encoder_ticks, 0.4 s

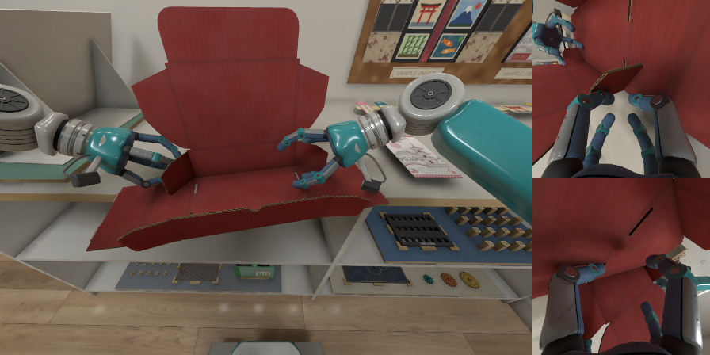R joints 22 19 -21 94 70 -72 -60, 447 -63 842, 10 81 -58, -1 58 81, 76, tips 0 -37 122, 51 0 123, 0 52 123, -55 0 123. L joints 45 65 -73 99 131 -24 -30, 449 194 835, 23 -78 -58, -80 18 -57, 30, tips 0 22 123, 22 0 123, 0 -22 123, -22 0 123. Torso joints 464. Base. Head 0 42. Camera 159 0 1064, 74 0 -67, 0 -100 0
2302,2260,1808,3116,2844,1226,1369,76,0,-37,122,51,0,123,0,52,123,-55,0,123,2560,2782,1213,3174,3535,1773,1708,30,0,22,123,22,0,123,0,-22,123,-22,0,123,464,0,0,2048,2048,2525

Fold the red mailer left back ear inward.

2295,2258,1807,3103,2845,1231,1360,94,0,-55,123,52,0,123,0,52,123,-52,0,123,2645,2784,1077,3259,3445,1921,1854,30,0,22,123,24,0,123,0,-22,123,-22,0,123,464,0,0,2048,2048,2525
